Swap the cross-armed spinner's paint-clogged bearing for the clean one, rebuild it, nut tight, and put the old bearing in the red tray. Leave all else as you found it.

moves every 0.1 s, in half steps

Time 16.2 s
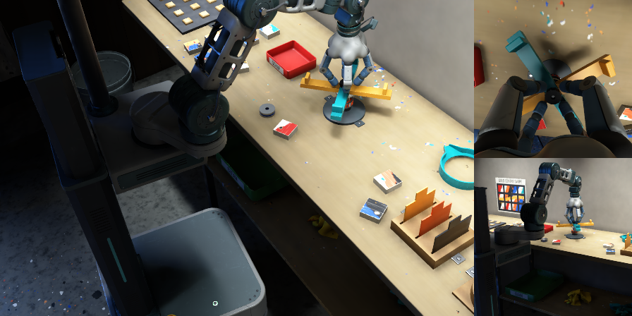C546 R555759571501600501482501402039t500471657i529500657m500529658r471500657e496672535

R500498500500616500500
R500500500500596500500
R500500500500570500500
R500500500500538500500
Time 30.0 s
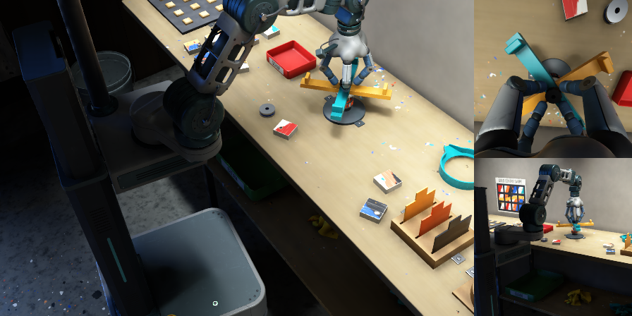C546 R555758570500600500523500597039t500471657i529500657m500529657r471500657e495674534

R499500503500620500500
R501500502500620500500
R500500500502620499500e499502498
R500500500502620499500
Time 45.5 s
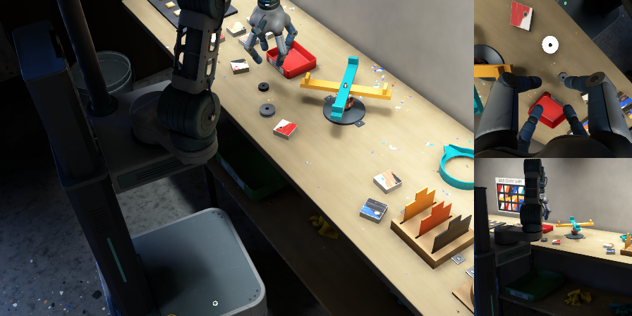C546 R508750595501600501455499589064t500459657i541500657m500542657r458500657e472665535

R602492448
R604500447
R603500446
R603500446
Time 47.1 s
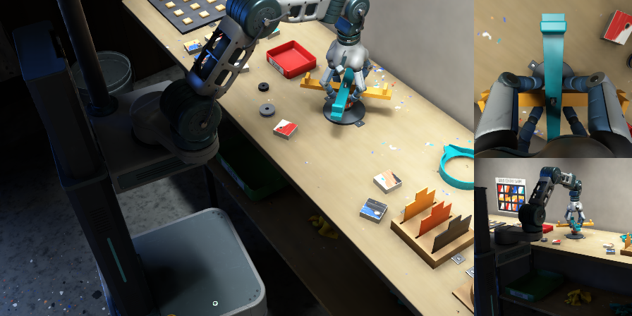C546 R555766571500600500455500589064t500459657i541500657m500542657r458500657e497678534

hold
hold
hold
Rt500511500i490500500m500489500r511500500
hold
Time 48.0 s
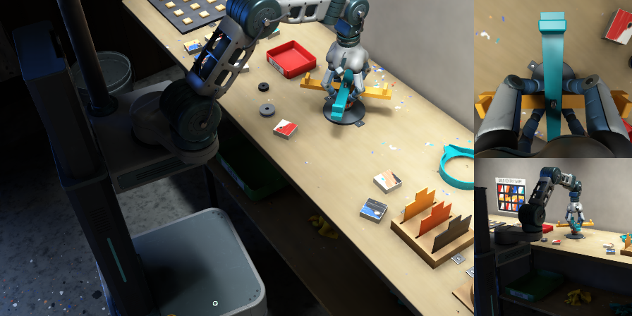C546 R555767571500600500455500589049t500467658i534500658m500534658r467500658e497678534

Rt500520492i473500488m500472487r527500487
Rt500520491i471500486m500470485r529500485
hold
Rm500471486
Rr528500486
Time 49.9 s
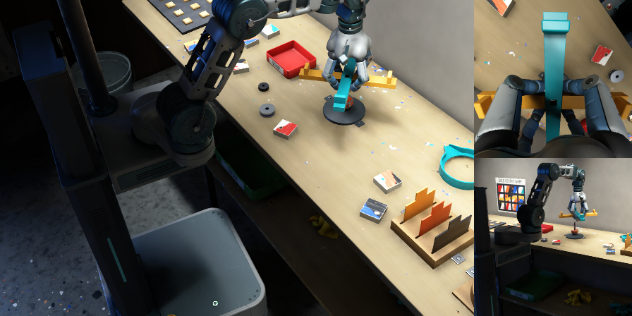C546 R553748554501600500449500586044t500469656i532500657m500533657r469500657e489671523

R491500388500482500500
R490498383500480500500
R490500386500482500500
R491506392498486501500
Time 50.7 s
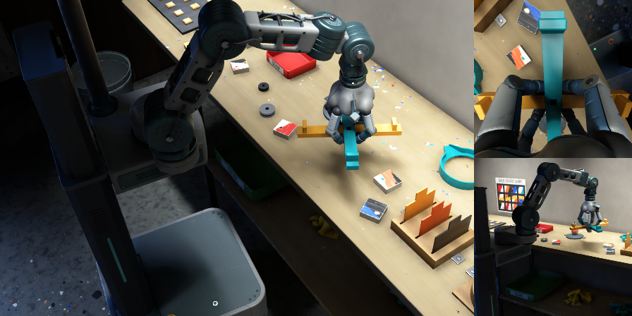C546 R550757515500600501433499575044t500469656i532500657m500533657r469500657e482670506

R500588500e524528502
R501586502
R500570500
R500548500
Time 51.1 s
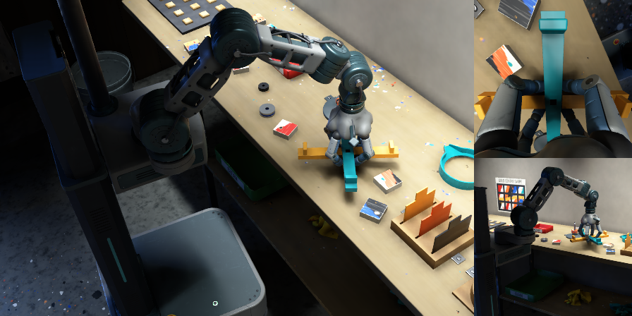C546 R550775515500600501433499574044t500469656i532500657m500533657r469500657e487676506

R498526501
hold
hold
hold
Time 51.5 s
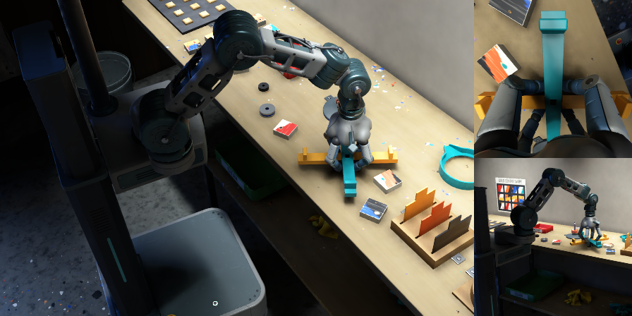C546 R550778515500600501433500574045t500469656i532500657m500533657r469500657e488677506

R500502500t500513495i478500490m501477490r522500490
Rt500505498i492500497m500492497r508500497
Rt500499500i501500500m500501500r499500500
R500498500t500497500i503500500m500503500r497500500
R500484500t500495500i505500500m500505500r495500500
R500464500t500494500i506500500m500505500r493500500
R500430500i504500500
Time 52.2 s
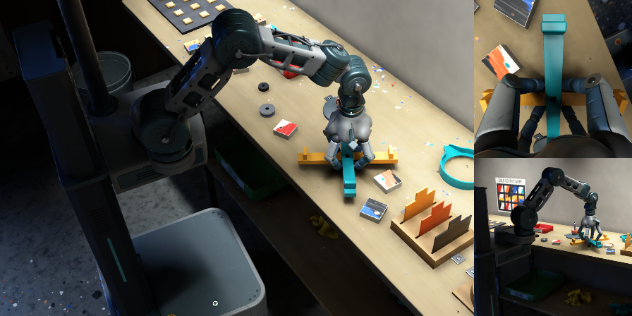C546 R550775515500600501433500574055t500463657i538500657m500537657r464500657e487675506

R499404503r497500500
R502400515
R503412533
R505444562
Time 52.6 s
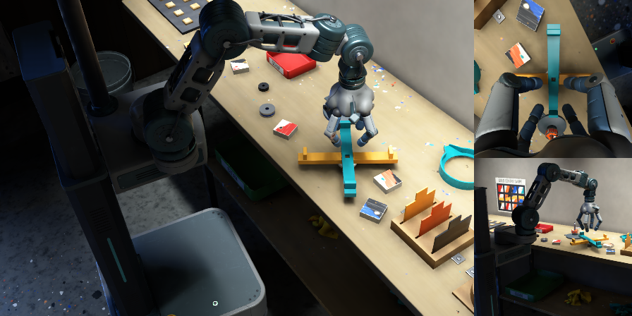C546 R550755518501600501433500575060t500461657i540500657m500540657r460500657e482669507

R508472590e511504535
R509492612
R509498620
R511500623
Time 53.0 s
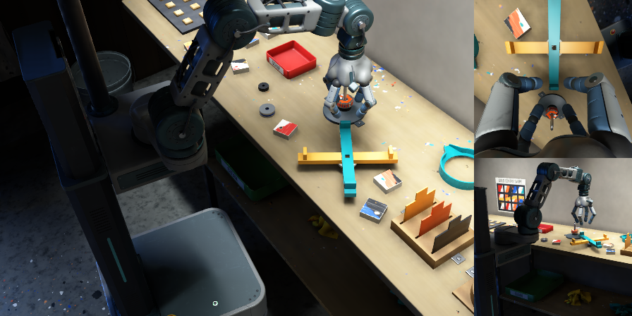C546 R552751540500600500433500574060t500461657i540500657m500540657r460500657e486670516

R510500621
R509500612
R508500602
R506502575
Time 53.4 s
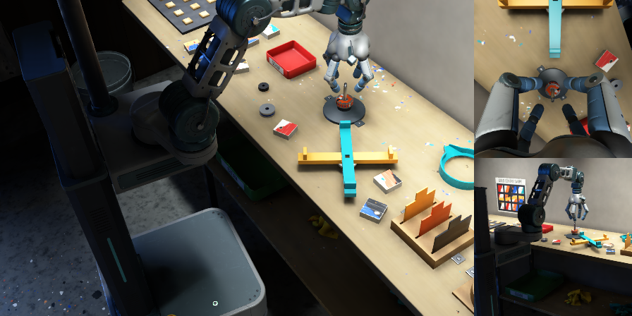C546 R554751564500600500433500575060t500461657i540500657m500540657r460500657e493673529

R504502546
R502506520
R500518504e503512501
R500544500
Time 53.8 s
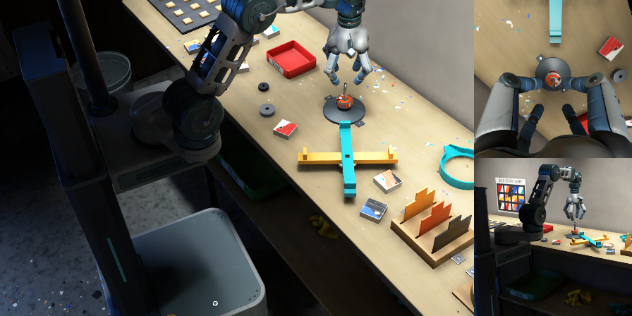C546 R555753571500600500433500574060t500461657i540500657m500540657r460500657e495674533

R501566497
R500580500
R500584500
R500566500
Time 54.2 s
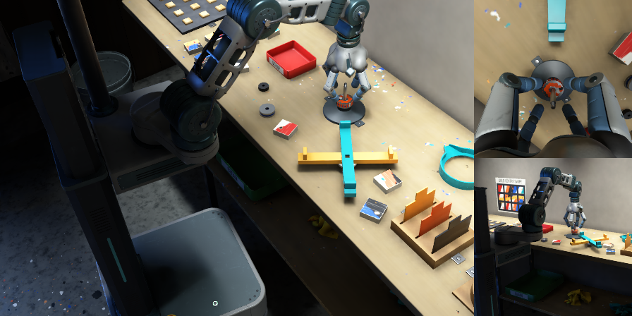C546 R555769571500600500433500574060t500461657i540500657m500540657r460500657e498679534

R500540500
R498516501
R500504500
R500500500
hold
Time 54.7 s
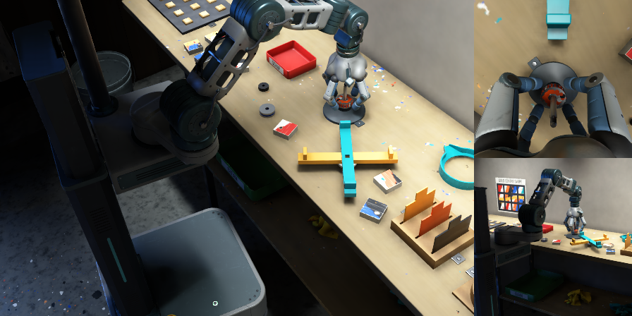C546 R555775571500600500433500574060t500461657i540500657m500540657r460500657e499681535

Rt500504500i495500500m500495500r505500500
Rt500510500i489500500m500489500r512500500
Rt500510500m500489500
Rt500510500i489500500m500489500r512500500
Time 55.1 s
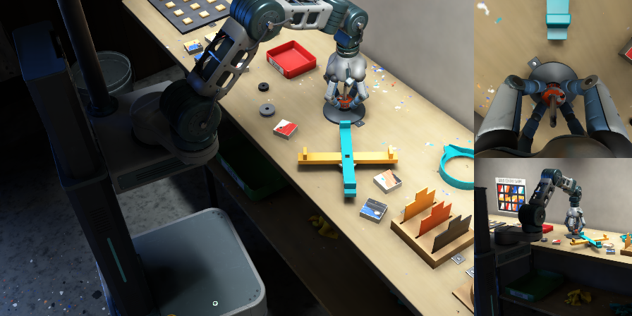C546 R555775571500600501433500574042t500469657i531500657m500531657r470500658e499681535

Rt500508500i489500500m500488500r508500500
Rt500509496i484500493m500483493r517500493
Rt500521489i467500481m500467480r534500480
Rt500530482i456500468m500455467r546500467
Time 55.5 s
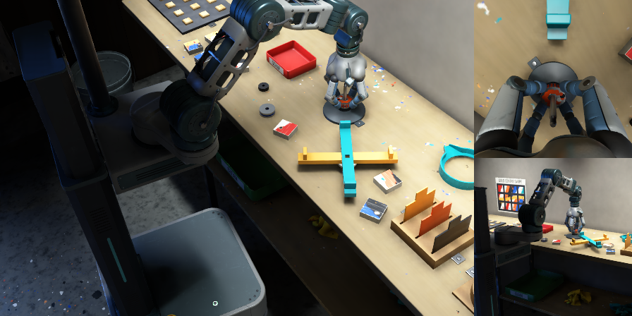C546 R555775571500600501433500574039t500471657i529500658m500529658r472500658e499681535

R500498500r544500468
R500482500t500528484i457500470m500457470
R500460500
R500426500
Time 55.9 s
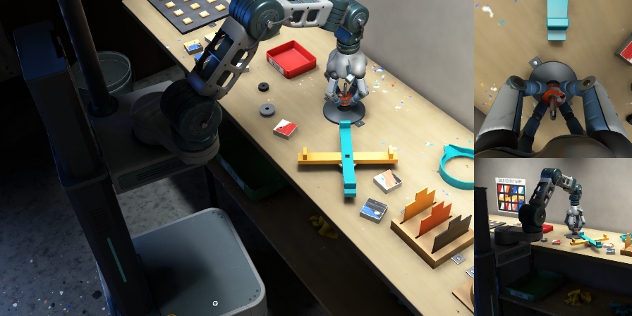C546 R555770571500600500433500574038t500472656i529500657m500528657r472500658e498679535

R500402500e481478488
R499394498
R498412501
R492446514500498500500
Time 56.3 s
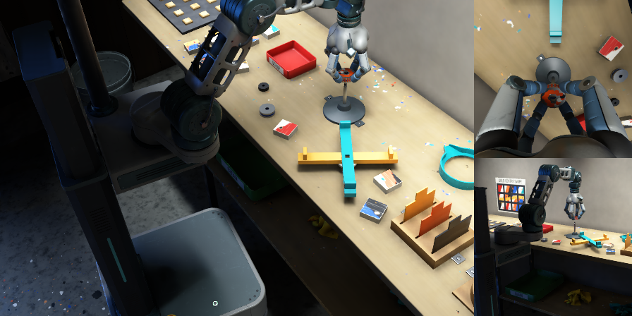C546 R555751571501600501433500574037t500472656i529500657m500528657r472500657e494674532

R484480528498494501500
R468500553498488501500
R454504577500482500500
R442502596500476500500
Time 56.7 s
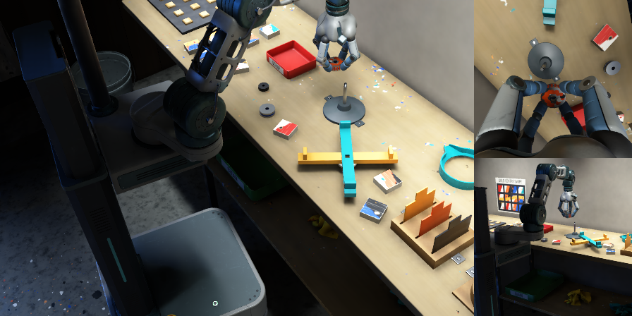C546 R547750584501600500426500567037t500472656i529500657m500528657r472500657e492673537

R439498602500470500500
R436500606500464500500
R435504604500460500500e490512554
R437518603500462500500
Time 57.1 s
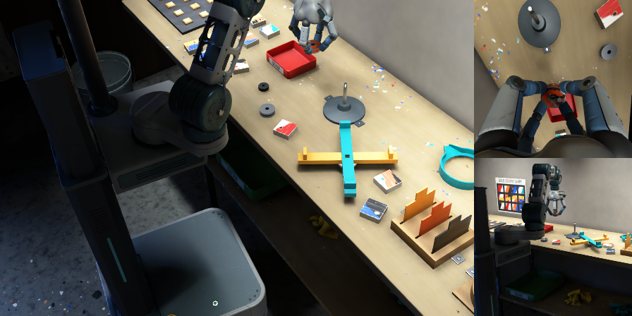C546 R533751606501600500411501545037t500472656i529500657m500528657r472500657e489674548

R439536602500466500500
R441558598500472500500
R447570588501480502500
R461560564501486502500
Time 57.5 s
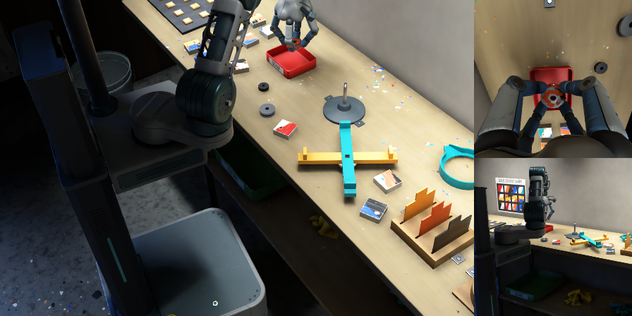C546 R521763626500600499404500527037t500472656i529500657m500528657r472500657e489679563

R478540538502492499500
R491518517
hold
hold
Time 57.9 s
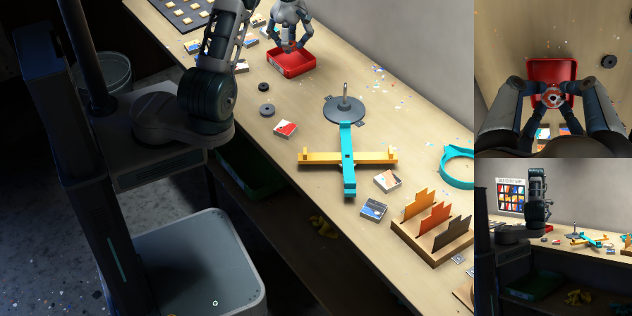C546 R519767629501600500403501525037t500472656i529500657m500528657r472500657e488681567

hold
R500510500
R502526499e505516504
R502550499500498500500e508524509
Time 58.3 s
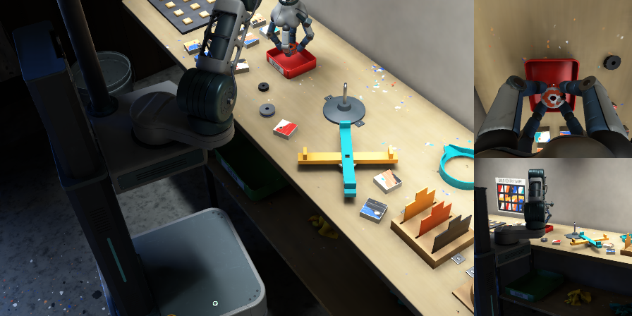C546 R520771629501600500403500525037t500472656i529500657m500528657r472500657e489683568

R502562499e509526511
R500554500e507520512
R500536500e504516507
R500516500t500527485m500456469
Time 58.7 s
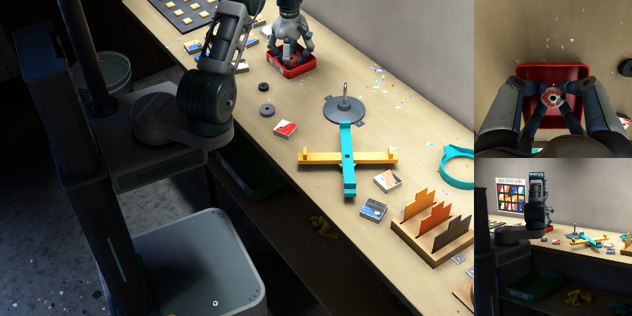C546 R520781629500600500403500524037t500472656i529500657m500528657r472500657e490687570

hold
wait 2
R500500500t500514494i476500488m500475488r524500488
Rt500501500i501500500m500501500r501500500
Rt500498500i502500500m500502500r498500500
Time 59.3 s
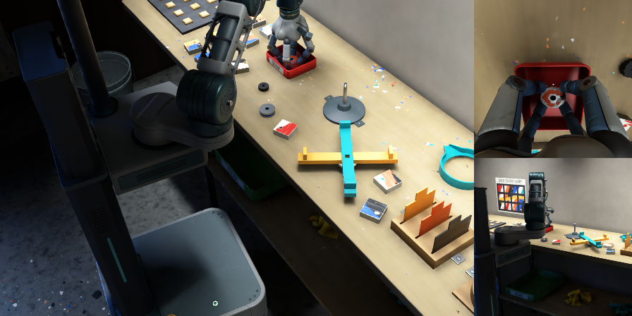C546 R520781629501600500403500525039t500471656i529500657m500529658r471500657e490687570

R500498500t500496500i504500500m500504500r496500500
R500484500t500490500i509500500m500510500r489500500
R500464500t500489500i510500499m500511499r488500499
R500444500t500494501i507500500m500507500r492500500
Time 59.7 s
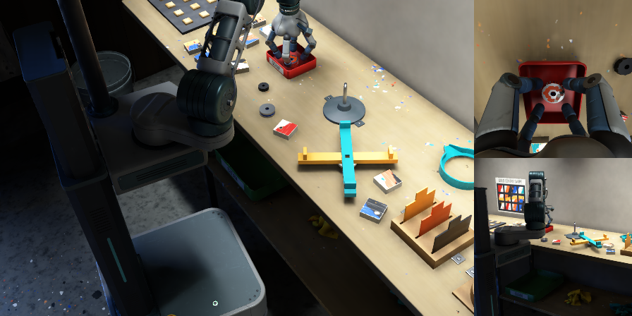C546 R520776629501600500403501525060t500460657i539500657m500539657r461500657e490686569

R500438500i503500500r498500500
R500456500
R498480497
R494494485498504501500
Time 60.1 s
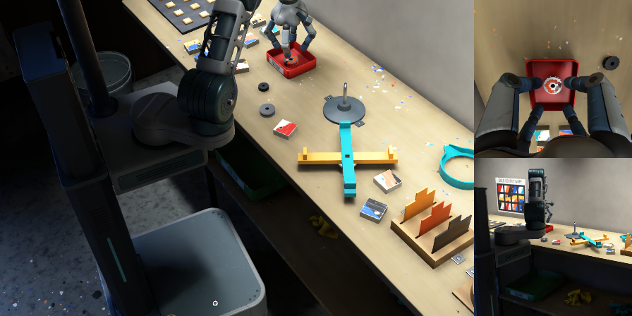C546 R519768629501600500403501525061t500460658i540500657m500540658r460500658e489682567

R488498468500508500500
R479500436500514500500
R467500406500522500500
R461500388501530502500
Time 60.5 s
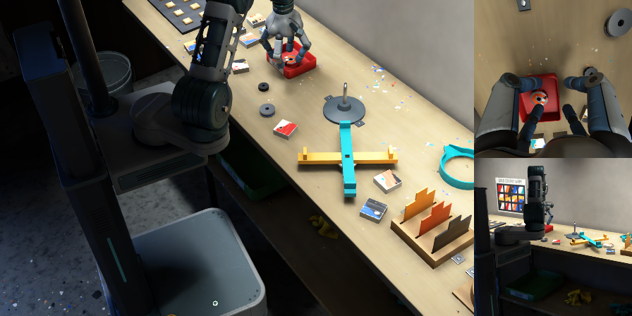C546 R514768614501600501407501537061t500460658i540500657m500540658r460500658e484677557

R457500382501536502500
R458500379498538501500
R458500379498538501500e443468413
R459500385499532503500e443472417
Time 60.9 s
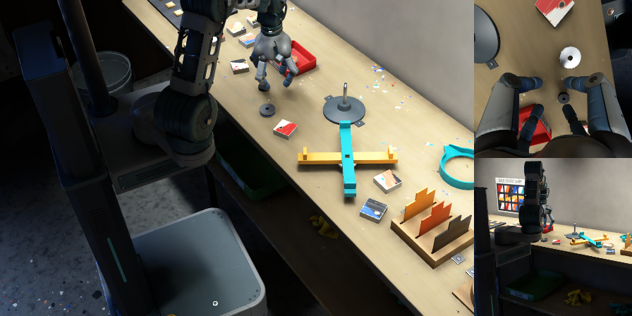C546 R505768588501600501421500561061t500460658i540500657m500540658r460500658e472669537

R462500395499526503500e449474428
R473500425498518501500
R485500453498510501500
R492500479498504501500
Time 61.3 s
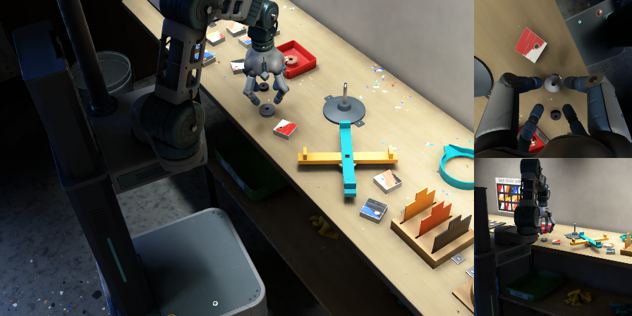C546 R500768573501600501429500570061t500460658i540500657m500540658r460500658e464664525

R499500494
hold
hold
hold
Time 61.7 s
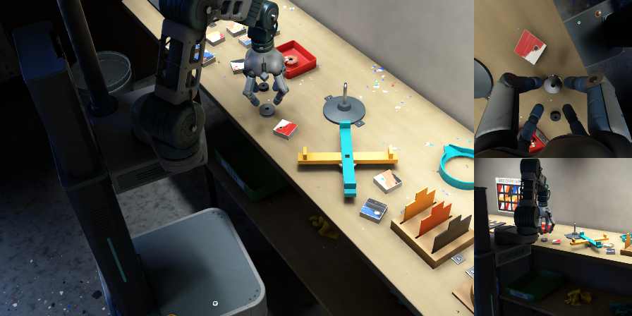C546 R500768573500600500429500570061t500460658i540500657m500540658r460500658e464664524

R500512500
R500526500
R501546502
R501558502
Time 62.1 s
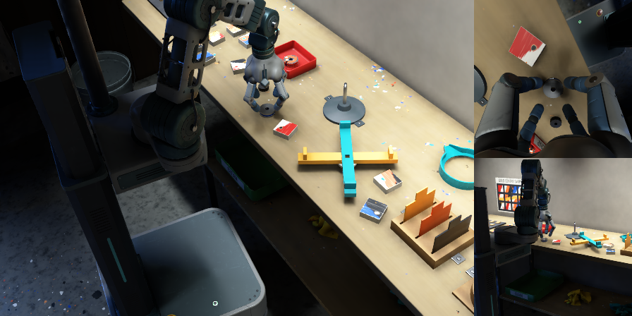C546 R500776573500600500428500570061t500460658i540500657m500540658r460500658e466665527

R500552500
R499536498
R499518498
hold
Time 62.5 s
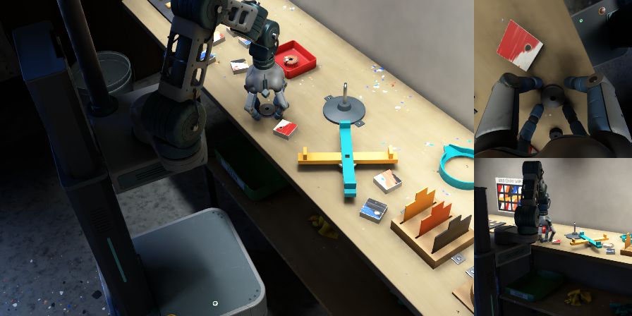C546 R500782573500600500429500570061t500460658i540500657m500540658r460500658e468668531

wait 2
Rt500512500i488500500m500488500r512500500
hold
Rt500513500i488500500m500487500r513500500
Rt500513500i488500500m500487500r513500500
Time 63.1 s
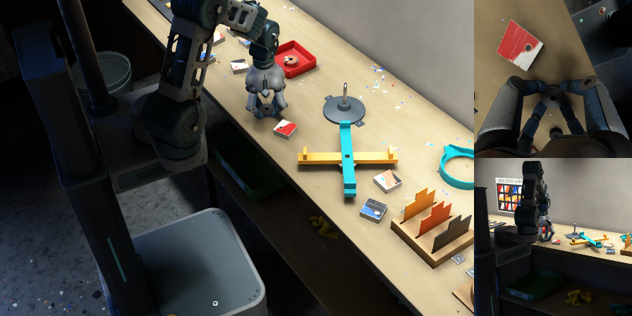C546 R500782573500600500429500570042t500471658i531500658m500531658r470500658e468668531

Rt500506497i492500497m500490496r509500496
Rt500518490i474500486m500472485r527500485
Rt500528482i459500472m500457471r542500471
Rt500531480i455500468m500454467r546500467
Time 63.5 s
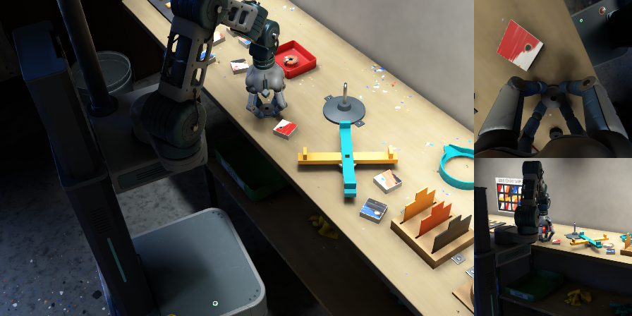C546 R500782573500600500429500570038t500472657i529500657m500530658r472500658e468668531

R500490500t500530482i456500470r545500469
R500474500
R500444500
R500414500e469480462
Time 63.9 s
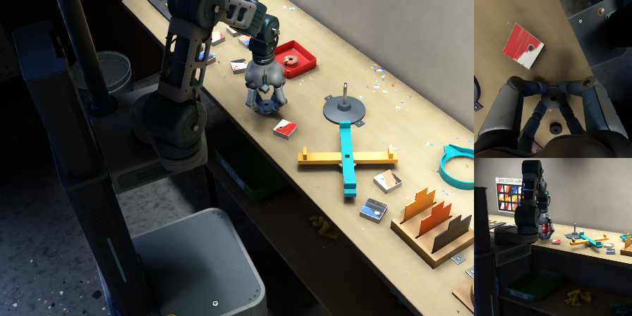C546 R500776573500600500429500570037t500473656i528500657m500529658r472500657e466666528

R507398500
R521400500
R547424498
R577456497
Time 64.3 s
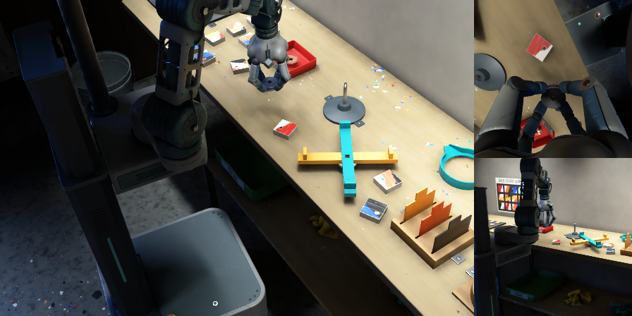C546 R503758573501600501429500570037t500473656i528500657m500529658r472500657e463662521

R599482496
R614496494
R621500493
R623500494
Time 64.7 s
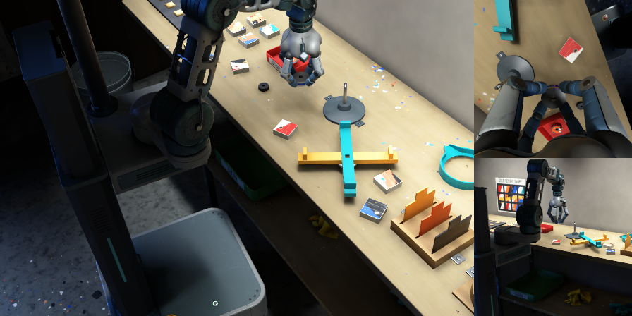C546 R528754572500600500429500570037t500473656i528500657m500529658r472500657e477666527

R617500495e575538526
R608500495
R587500494
R562500499t500529484
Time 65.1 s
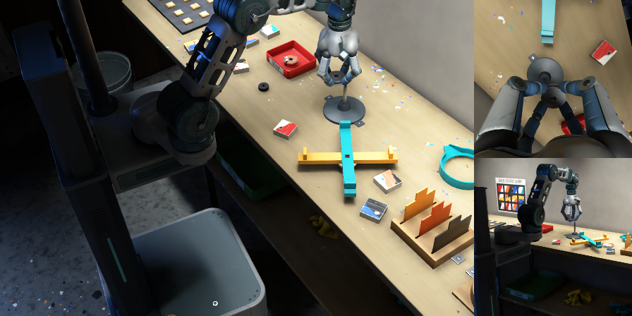C546 R550754570499600500429499570037t500473656i528500657m500529658r472500657e492674532

R533500502
R512498500
hold
hold
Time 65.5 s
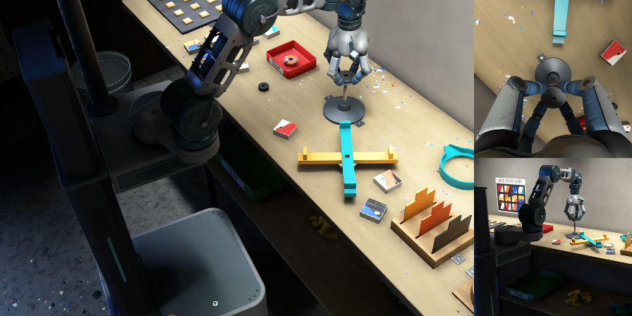C546 R555754571500600500428500570037t500473656i528500657m500529658r472500657e495675533

hold
R499502498
R499504498
R500510500
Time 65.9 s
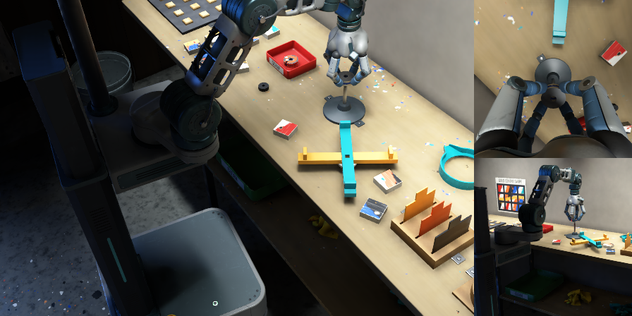C546 R555755570500600500429500570037t500473656i528500657m500529658r472500657e495675533

R501516502
R500528500
R500538500
R500544500
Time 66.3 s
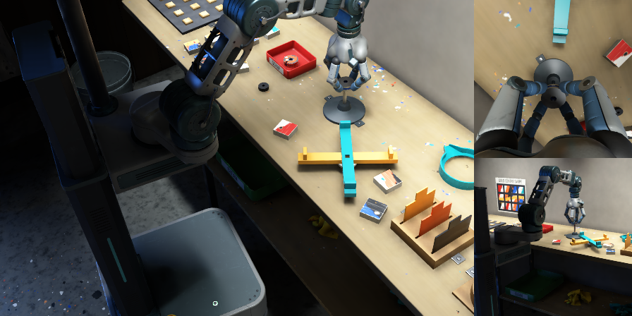C546 R555760570501600500429500570037t500473656i528500657m500529658r472500657e496676533

R500552500
R500556500
R500556500
R500554500
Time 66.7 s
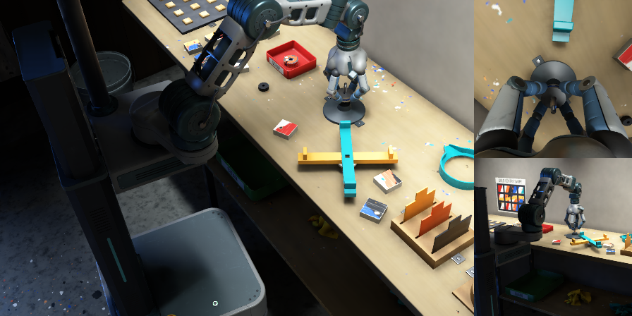C546 R555771570500600500429500570037t500473656i528500657m500529658r472500657e498679534

R500550500
R500540500e506520503
R500528500
R500510500t500530483m500455469r544500469
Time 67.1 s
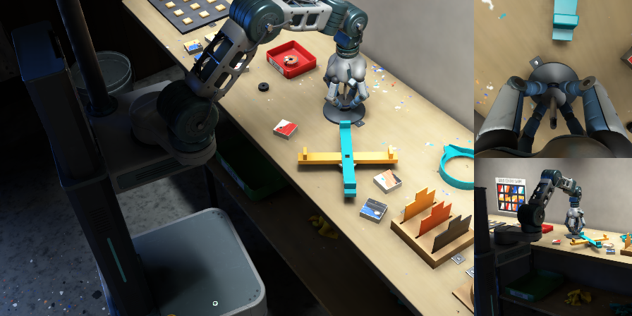C546 R555775570501600501429500570037t500473656i528500657m500529657r472500657e499682535

R500502500
R500500500
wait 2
Rt500516493i476500488m500475488r525500488
Rt500500501i499500500m500501500r499500500
Rt500498500i502500500m500502500r498500500
R500498500t500496500i504500500m500504500r496500500
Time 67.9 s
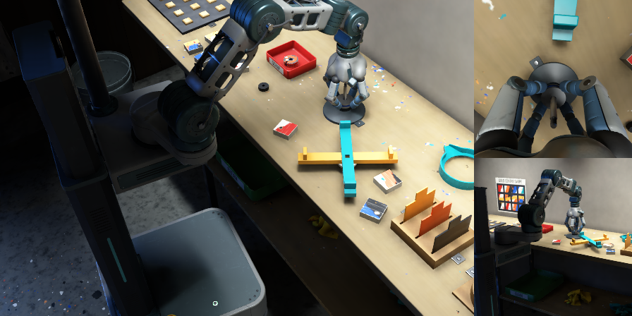C546 R555775570500600500429500570041t500471657i530500658m500531658r470500658e499681535

R500484500t500490500i510500500m500509500r489500500
R500462500t500486500i513500500m500512500r487500500
R500430500t500491500i509500500m500508500r491500500
R500406500i504500500
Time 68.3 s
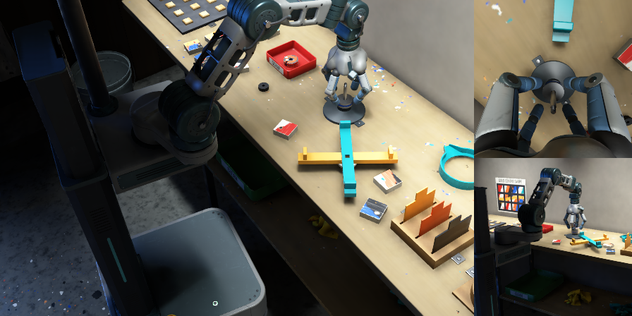C546 R555767571500600500428500570064t500458657i541500658m500541658r459500658e497678534

R499410498
R499430498500502500500
R499460487498512501500r501500500
R498484469498528501500
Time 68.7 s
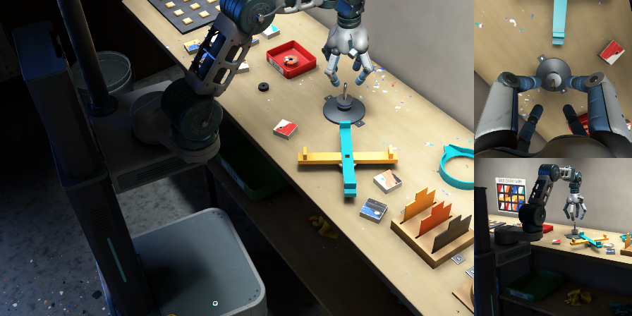C546 R555752570501600501430500571065t500458657i542500658m500542658r458500658e494673532

R495498438501554502500e483496462
R492500410501576502500
R491500388500592500500
R490502383500598500500
